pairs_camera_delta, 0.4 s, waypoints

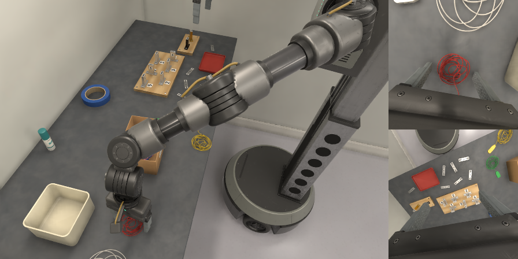R 29 -421 967, -6 65 76, -37 69 -62, 110. L -182 263 775, -9 71 70, -93 -32 20, 91. Camera 790, 6 -65 -76

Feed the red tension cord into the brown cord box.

R: position x=+0 y=+0 z=+1 | L: position x=-1 y=+4 z=+7 rotation rx=+0.4 ry=+0.1 rz=-0.1 grip=-40
